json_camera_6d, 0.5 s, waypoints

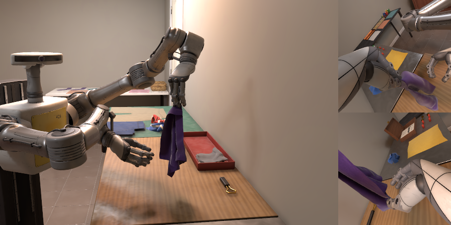R -78 151 1171, 92 25 29, 18 40 -90, 34, tips 14 26 134, 25 76 135, 7 76 135, -12 76 131. L 28 -34 1105, 0 98 21, 40 -19 90, 0, tips 17 -41 136, 24 -52 135, 9 -53 137, -11 -51 131. Base. Camera 571, 1 -98 -21
{"right": {"position": [-0.078, 0.151, 1.171], "rotation": [0.338, -0.882, -0.329, 0.176, 0.403, -0.898], "gripper": 0.034, "thumb": [0.014, 0.026, 0.134], "index": [0.025, 0.076, 0.135], "middle": [0.007, 0.076, 0.135], "ring": [-0.012, 0.076, 0.131]}, "left": {"position": [0.028, -0.034, 1.105], "rotation": [-0.918, -0.082, 0.387, 0.396, -0.193, 0.898], "gripper": 0.000, "thumb": [0.017, -0.041, 0.136], "index": [0.024, -0.052, 0.135], "middle": [0.009, -0.053, 0.137], "ring": [-0.011, -0.051, 0.131]}, "base": [0.000, 0.000, 0.000]}

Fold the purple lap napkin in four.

{"right": {"position": [-0.059, 0.156, 1.175], "rotation": [0.234, -0.903, -0.361, 0.195, 0.407, -0.892], "gripper": 0.034, "thumb": [0.014, 0.025, 0.134], "index": [0.025, 0.076, 0.135], "middle": [0.007, 0.076, 0.135], "ring": [-0.012, 0.076, 0.131]}, "left": {"position": [0.029, -0.035, 1.106], "rotation": [-0.919, -0.082, 0.387, 0.395, -0.193, 0.898], "gripper": 0.000, "thumb": [0.022, -0.077, 0.119], "index": [0.020, -0.036, 0.128], "middle": [0.006, -0.042, 0.131], "ring": [-0.011, -0.051, 0.131]}, "base": [0.000, 0.000, 0.000]}
